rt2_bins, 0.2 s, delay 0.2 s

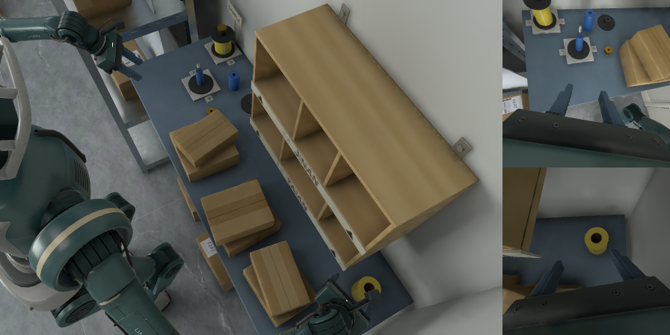R 390 -649 113, 61 -2 -79, -7 -100 -3, 88. L 451 193 154, 44 -37 -82, -64 -76 0, 49. Base. Camera 116 -558 1053, 34 29 -90, 69 -72 2

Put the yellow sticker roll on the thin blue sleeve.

0 131 124 127 127 129 124 51 128 128 128 128 128 128 142 128 128 128
